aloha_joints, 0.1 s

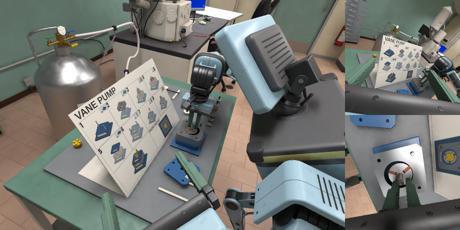R joints 138 19 -82 109 -73 96 3, 415 -23 88, -1 2 -100, 100 -1 -1, 17. L joints 46 70 53 115 -59 78 10, 389 416 331, 71 -68 -16, -62 -72 32, 110. Torso joints 282. Base. Camera 312 562 588, 25 -74 -62, -92 -38 9
[0.805, 1.217, 0.933, 2.003, -1.038, 1.355, 0.168, 1.00, 2.416, 0.329, -1.426, 1.901, -1.279, 1.683, 0.044, 0.15, 0.282, 0.000, 0.000, 0.000]

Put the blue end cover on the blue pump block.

[0.805, 1.216, 0.933, 2.003, -1.038, 1.356, 0.168, 1.00, 2.421, 0.328, -1.422, 1.897, -1.274, 1.687, 0.043, 0.15, 0.282, 0.000, 0.000, 0.000]
